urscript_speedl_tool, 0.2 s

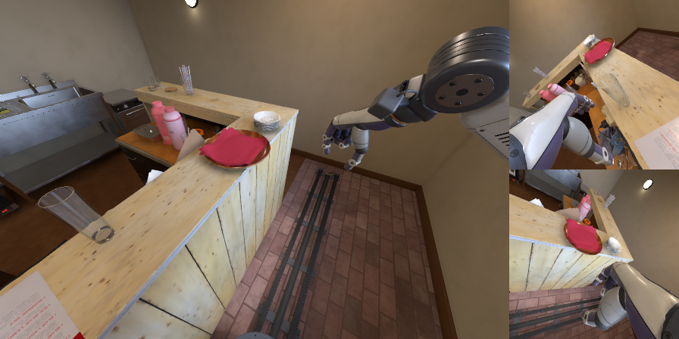R 196 247 317, 1 100 0, -44 1 90, 32, tips 15 14 124, 15 79 125, 6 43 74, -10 40 66, -21 39 60. L -558 263 170, 0 100 0, -50 0 -86, 92, tips 15 7 125, 21 -100 125, 4 -100 125, -13 -101 122, -28 -101 104. Base. Head 2 42. Camera 1583, 0 67 74, 100 0 0

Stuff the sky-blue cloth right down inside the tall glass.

speedl(in_tool([0.000, 0.000, 0.000, 0.00, 0.00, 0.00]), a=5) # right
rq_move(169) # right
set_thumb([0.000, 0.000, 0.000]) # right
set_index([0.000, 0.000, 0.000]) # right
set_middle([0.000, 0.000, 0.000]) # right
set_ring([0.000, 0.000, 0.000]) # right
set_little([0.000, 0.000, 0.000]) # right
speedl(in_tool([0.000, 0.000, 0.000, 0.00, 0.00, 0.00]), a=5) # left
rq_move(11) # left
set_thumb([0.000, 0.000, 0.000]) # left
set_index([0.000, 0.000, 0.000]) # left
set_middle([0.000, 0.000, 0.000]) # left
set_ring([0.000, 0.000, 0.000]) # left
set_little([0.000, 0.000, 0.000]) # left
set_base([0.000, 0.000, 0.00])
set_head([0.00, 0.00])
